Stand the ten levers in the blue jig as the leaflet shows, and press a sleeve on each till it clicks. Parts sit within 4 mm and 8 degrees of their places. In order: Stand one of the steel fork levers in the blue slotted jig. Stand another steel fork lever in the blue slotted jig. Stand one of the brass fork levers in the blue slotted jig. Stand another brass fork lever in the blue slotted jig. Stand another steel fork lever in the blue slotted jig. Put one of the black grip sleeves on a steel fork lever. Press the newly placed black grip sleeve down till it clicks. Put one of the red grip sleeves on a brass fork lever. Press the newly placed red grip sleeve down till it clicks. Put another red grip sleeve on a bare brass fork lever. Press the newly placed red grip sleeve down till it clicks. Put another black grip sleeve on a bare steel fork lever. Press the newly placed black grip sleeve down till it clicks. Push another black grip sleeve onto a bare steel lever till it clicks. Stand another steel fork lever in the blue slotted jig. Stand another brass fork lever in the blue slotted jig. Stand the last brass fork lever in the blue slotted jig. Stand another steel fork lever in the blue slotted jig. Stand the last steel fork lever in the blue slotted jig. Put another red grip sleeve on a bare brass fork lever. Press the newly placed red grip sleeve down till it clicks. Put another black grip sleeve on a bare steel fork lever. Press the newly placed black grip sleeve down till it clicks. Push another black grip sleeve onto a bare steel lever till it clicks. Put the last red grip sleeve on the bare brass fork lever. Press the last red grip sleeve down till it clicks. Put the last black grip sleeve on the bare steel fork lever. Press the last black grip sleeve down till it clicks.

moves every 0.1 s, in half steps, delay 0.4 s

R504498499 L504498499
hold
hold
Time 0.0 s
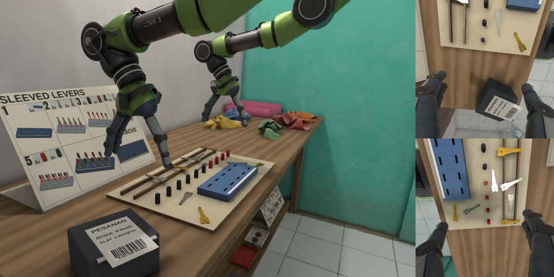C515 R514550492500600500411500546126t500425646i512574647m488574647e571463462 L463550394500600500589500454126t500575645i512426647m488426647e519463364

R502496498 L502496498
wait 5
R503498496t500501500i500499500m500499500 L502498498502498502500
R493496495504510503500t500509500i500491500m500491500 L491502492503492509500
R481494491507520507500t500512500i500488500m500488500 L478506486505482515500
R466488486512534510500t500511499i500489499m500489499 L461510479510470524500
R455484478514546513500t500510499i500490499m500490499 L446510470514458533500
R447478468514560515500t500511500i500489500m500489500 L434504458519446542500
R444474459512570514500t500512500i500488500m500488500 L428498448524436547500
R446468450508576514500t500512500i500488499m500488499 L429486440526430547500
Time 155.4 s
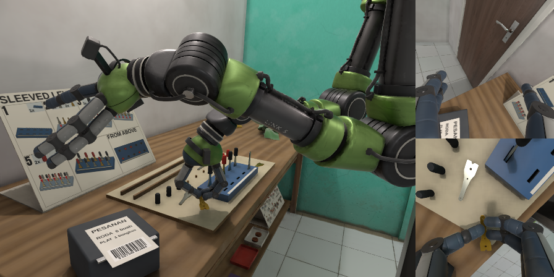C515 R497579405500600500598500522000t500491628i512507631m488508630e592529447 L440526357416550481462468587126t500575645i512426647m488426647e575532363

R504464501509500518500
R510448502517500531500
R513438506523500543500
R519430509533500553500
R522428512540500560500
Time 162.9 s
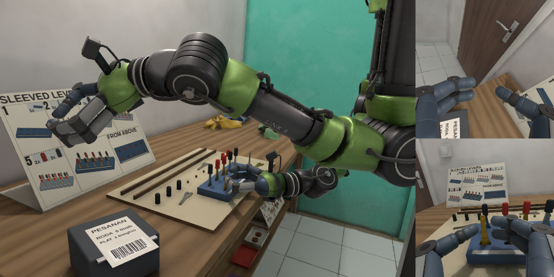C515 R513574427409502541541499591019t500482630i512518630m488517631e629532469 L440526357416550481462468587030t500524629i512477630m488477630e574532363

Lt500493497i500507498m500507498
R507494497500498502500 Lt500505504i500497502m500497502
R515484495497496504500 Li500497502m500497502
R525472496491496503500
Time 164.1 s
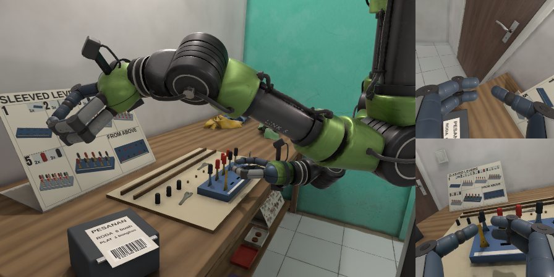C515 R518567429409508540541515590019t500482630i512518630m488517631e635530475 L440526357416550481462468587019t500519630i512483630m488483630e574532363

R497462571408532502500
R498464569410532504500
R498464567411532508500
R500466565411534510500
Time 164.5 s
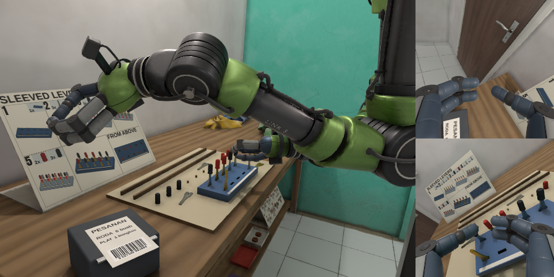C515 R518560442416532544554550568019t500482630i512518630m488517631e642528477 L440526357416550481462468587019t500519630i512483630m488483630e575532363

R500468565410534512500
R498468565412534517500
R501470563411534518500
R501470561413536521500
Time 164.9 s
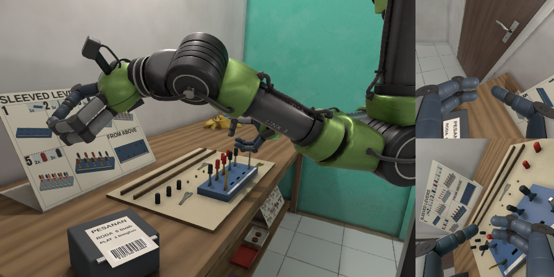C515 R518555453423552536562575523019t500482630i512518630m488517631e648526474 L440526357416550481462468587019t500519630i512483630m488483630e575532363

R503470562415536523500
R503472562416536527500
R503472562415536529500
R505474560415536531500
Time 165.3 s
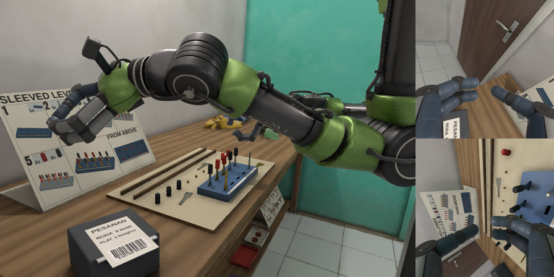C515 R517550463423561520555578470019t500482630i512518630m488517631e653525468 L440526357416550481462468587019t500519630i512483630m488483630e575532363

R506474558417536534500
R508476558418536536500
R508476558420536536500
R508476558420536538500 L503492507502502502500
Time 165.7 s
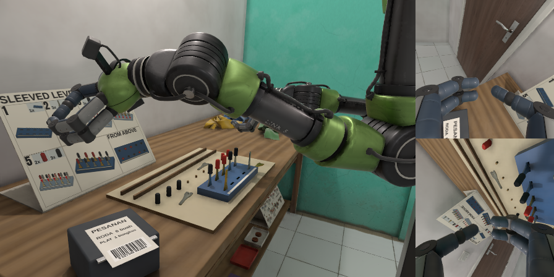C515 R517546473418556507534558426019t500482630i512518630m488517631e656525461 L440526357416550481462468587019t500519630i512483630m488483630e575532363

R510476557420536540500 L507478519505504507500
R508480546435530535500 L510474526504504509500
R507488530460520521500 L507480519
L504490509
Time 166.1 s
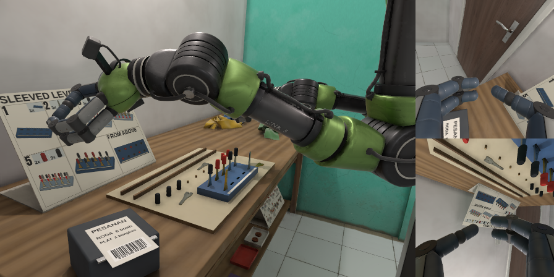C515 R518541483408540501508520402019t500482630i512518630m488517631e656524454 L440526357416550481462468587019t500519630i512483630m488483630e574532363

hold
L502498500
R502498500500500500500
hold
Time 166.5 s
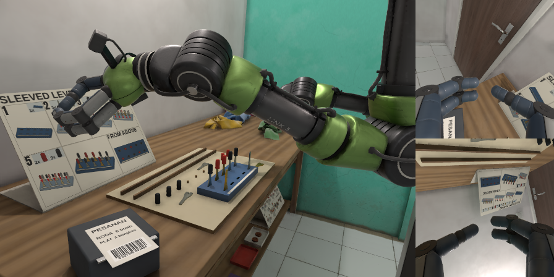C515 R519537491403522505491482402019t500482630i512518630m488517631e655524449 L441523360413547484464465587019t500519630i512483630m488483630e576532363

hold
R505494517475510516500 L511484539509506508500
R508488534450522530500 L520472579518514515500
R510482547432530540500 L534462624529520521500
R513480553425534545500 L546460649537524523500
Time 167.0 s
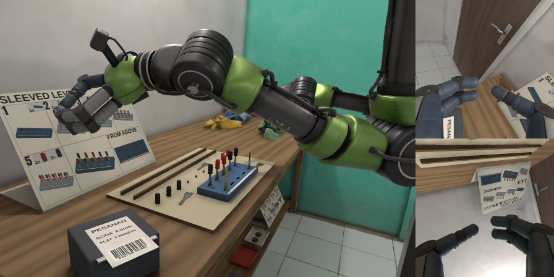C515 R519537491402521506490479403019t500482630i512518630m488517631e655524449 L441522361413547484465464587019t500519630i512483630m488483630e576532363

R513480553424534547500 L556468665545524518500
R514480555424536549500 L563480668553524512500
R515478553424534549500 L572498665557522502500
R515478553426534550500 L579514661556520494500
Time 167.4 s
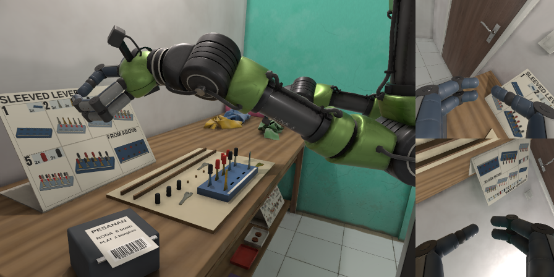C515 R520535497401508513484452414019t500482630i512518630m488517631e654524447 L444518375409541495474453584019t500519630i512483630m488483630e580532362

R513480549431532546500 L580528644551518487500
R514484545438528542500 L576534628544514480500
R513486539447524537500 L570534606536512478500
R511488530458518529500 L556528581528508481500
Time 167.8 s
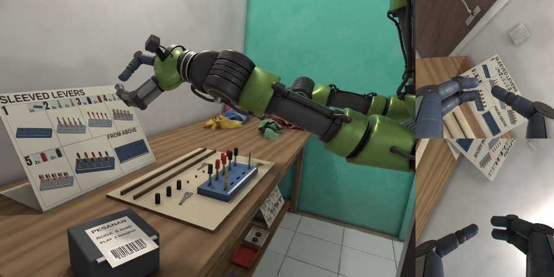C515 R522531506406491533489416446019t500482630i512518630m488517631e652525444 L455515403407534518488429569019t500519630i512483630m488483630e587530355

R508490524469514523500 L544522561520506481500
R507492519474512518500 L536518547513504484500
R505494517477512516500 L533518543511504484500
R505494515479510515500 L533520541509502483500
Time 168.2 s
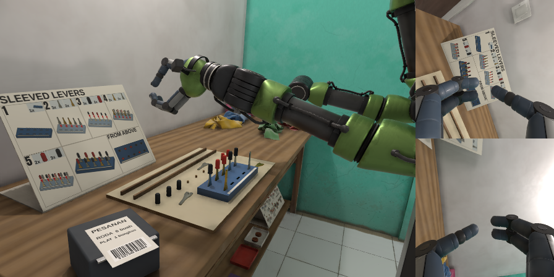C515 R525528514416484552505402479019t500482630i512518630m488517631e650526443 L467520424413536533484415551019t500519630i512483630m488483630e587529346

R507494516479510516500 L533520541509502483500
R510490524469514523500 L547528555513502476500
R514486537453522536500 L573544580515504462500
R517484550439528546500 L596560601515504450500
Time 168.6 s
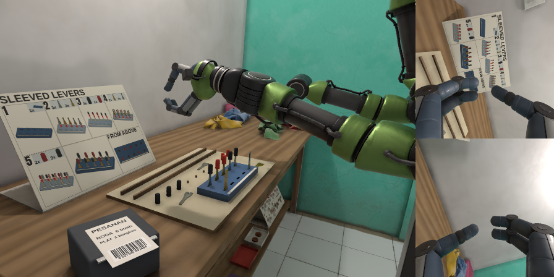C515 R526527518422484561515401494019t500482630i512518630m488517631e648526443 L473524432417541538477413544019t500519630i512483630m488483630e584529343

R522482557432532553500 L612572610509502441500
R525482562429534554500 L621580607500502435500
R527484564429534556500 L626584600488502433500
R531486567431534557500 L630588593480504433500
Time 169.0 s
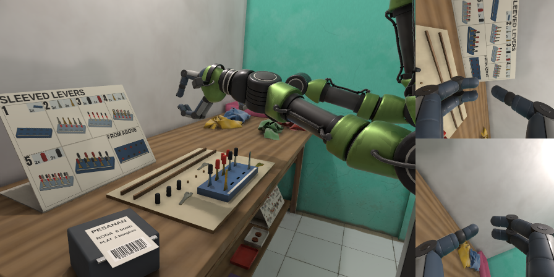C515 R528526523431486571530405511019t500482630i512518630m488517631e646527442 L482529443425551543464415538019t500519630i512483630m488483630e579529342

R533488567431532557500 L633590587471506434500
R537490568431532557500 L636592581465508437500
R540492570432534559500 L635594575458512442500
R545496575432534559500 L628592568454514449500
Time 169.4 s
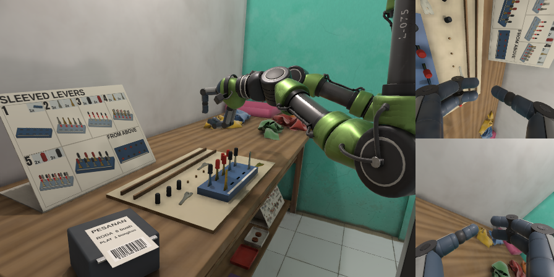C515 R532523533448499586561430536019t500482630i512518630m488517631e641528442 L502543460447574543436433538019t500519630i512483630m488483630e570532348

R549500578435534557500 L615588559455514457500
R551502576439532554500 L593578547461512467500
R552506572444530551500 L567566533468508476500
R549506564454526542500 L543552520477506484500
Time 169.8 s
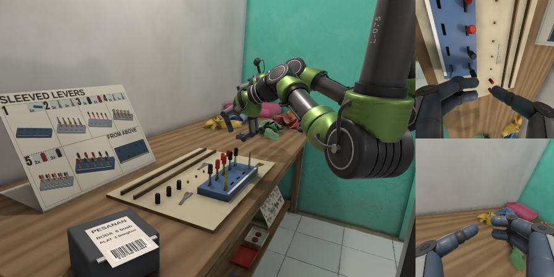C515 R538522545462520590586471542019t500482630i512518630m488517631e633530443 L524560473478594527421467551019t500519630i512483630m488483630e564533364

R543508555463520536500 L523540508483504491500
R533506541473516526500 L510526502491502494500
R525504531482512519500 L504514499
R517502517490508510500
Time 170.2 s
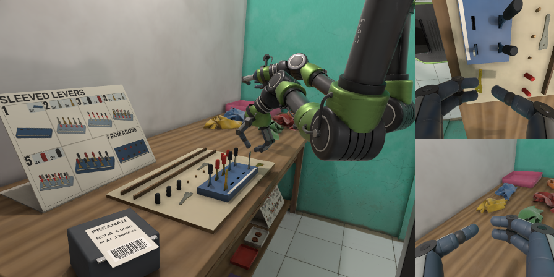C515 R547524558469541586595513529019t500482630i512518630m488517631e626532446 L540573481497600506421494561019t500519630i512483630m488483630e563531380

R511500508495504505500
hold
hold
R500498498
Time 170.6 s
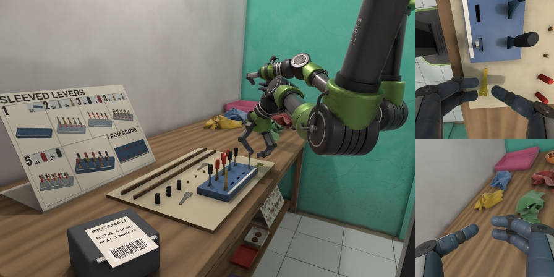C515 R552526565469549581594530517019t500482630i512518630m488517631e622532450 L542577481500600500421500562019t500519630i512483630m488483630e563530385

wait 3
R501498496 L499498496
R499496494
hold
L498500498
hold
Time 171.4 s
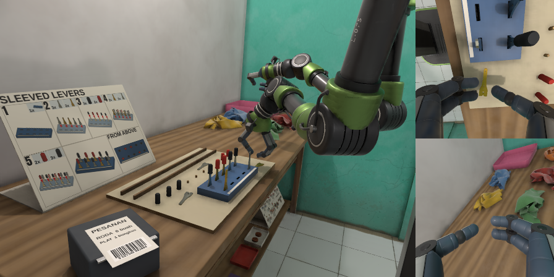C515 R553526566470550581594532515019t500482630i512518630m488517631e621532450 L542577481500600500421500562019t500519630i512483630m488483630e563530385

hold
hold
L500516498
L502534498
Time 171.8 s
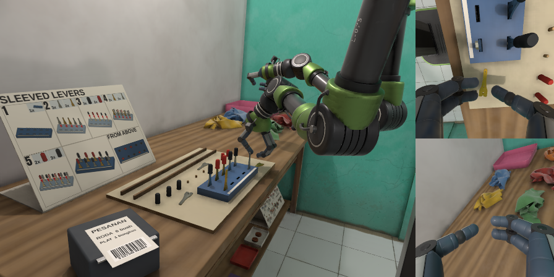C515 R552526566470550581594532515019t500482630i512518630m488517631e621532450 L541577481500600500421500562019t500519630i512483630m488483630e563530384

L502546498
L502546498
L500538498
L500530498500502500500
L500520498
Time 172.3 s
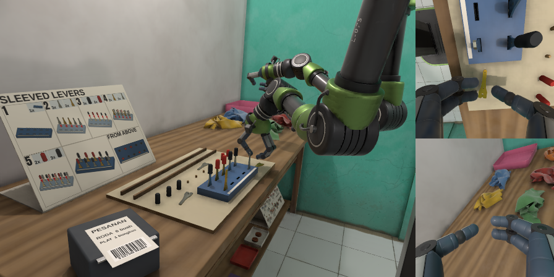C515 R552526566470550581594532515019t500482630i512518630m488517631e621532450 L541580481500600500421500562019t500519630i512483630m488483630e563530384

L500514498
hold
hold
hold
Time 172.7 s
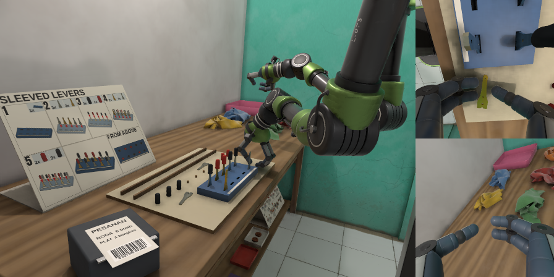C515 R552526566470550581594532515019t500482630i512518630m488517631e621532450 L541587481500600500421500562019t500519630i512483630m488483630e563530384

Lt500496500i500504500m500504500
Lt500495500i500505500m500505500
Li500505500m500505500
Lt500495500i500505500m500505500
Lt500495500i500505500m500505500
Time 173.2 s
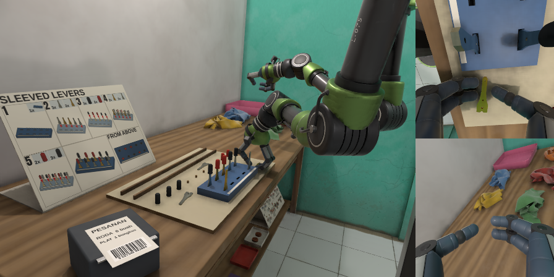C515 R552526566470550581594532515019t500482630i512518630m488517631e621532450 L541588482500600500422500562019t500518629i512483630m488483630e563530384

Lt500495500i500505500m500505500
Lt500495500i500505500m500505500
Lt500496500i500505500m500505500
Lt500501500i500501499m500501499
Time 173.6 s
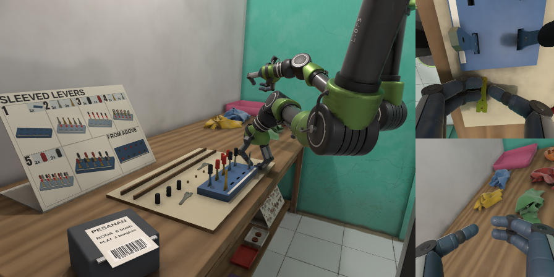C515 R552526566470550581594532515019t500482630i512518630m488517631e621532450 L541588482500600500422500562007t500513629i512489630m488489631e563530384

Lt500499499i500502498m500502498
Lt500496497i500503497m500503497
Lt500495497i500504497m500504497
hold
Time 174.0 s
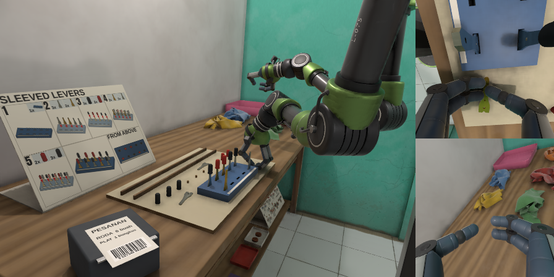C515 R553526566470550581594532515019t500482630i512518630m488517631e621532450 L541588481500600500422500562000t500509630i512493632m488492632e563530384

L500494498i500504498
L500486498
L500476498
L500470498
L500466498
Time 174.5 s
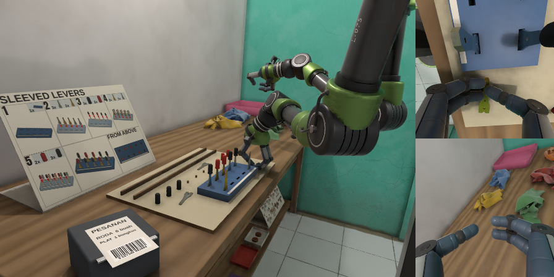C515 R552526566470550581594532515019t500482630i512518630m488517631e621532450 L541588481500600500422500562000t500509628i512492631m488492631e563530384

L500462498
L500462498
L500468498
L502478498
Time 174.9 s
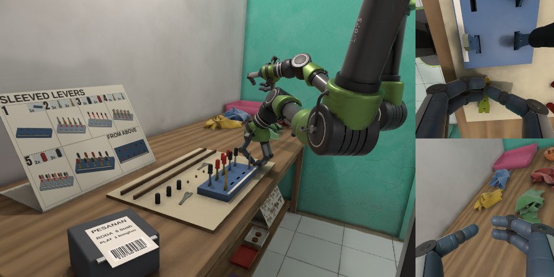C515 R552526566470550581594532515019t500482630i512518630m488517631e621532450 L541585481500600500422500562000t500509629i512493631m488492630e563530384

hold
hold
hold
hold
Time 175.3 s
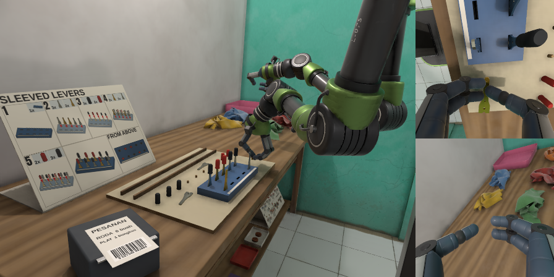C515 R552526566470550581594532515019t500482630i512518630m488517631e621532450 L541580481500600500422500562000t500509629i512493631m488492630e563530384

L501482496504502509500
L501464494511504518500
L502446490516510533500
L501436484522514547500
L500430480523520563500
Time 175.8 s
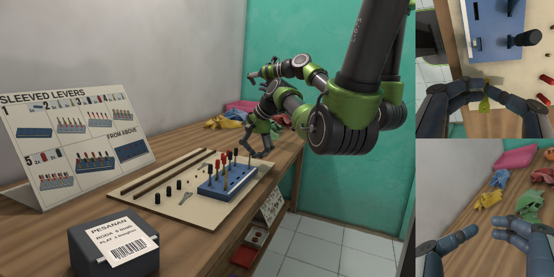C515 R552526566470550581594532515019t500482630i512518630m488517631e621532450 L541578482500600500422500562000t500509629i512493631m488492630e563530385

L499428473523524575500
L497430469520528583500
L494436464515530586500
L489446459509530585500
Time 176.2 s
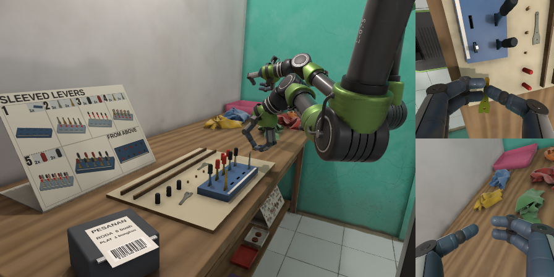C515 R552526566470550581594532515019t500482630i512518630m488517631e621532450 L541570480481598510428479566000t500509629i512493630m488492630e564531379

L486458453503530586500
L483470448496532587500
L480482442490532588500
L477496437484532587500
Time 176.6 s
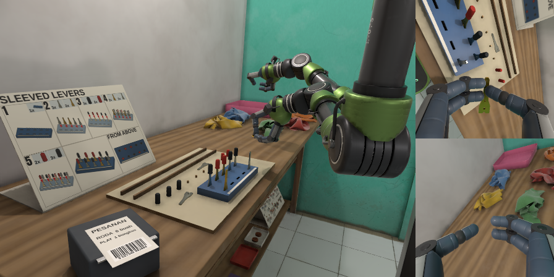C515 R552526566470550581594532515019t500482630i512518630m488517631e621532450 L539558476443578526456445571000t500509629i512493630m488492630e565533366

L473506434478530586500
L473520434471528582500
L473532436466524577500
L477542447466520565500
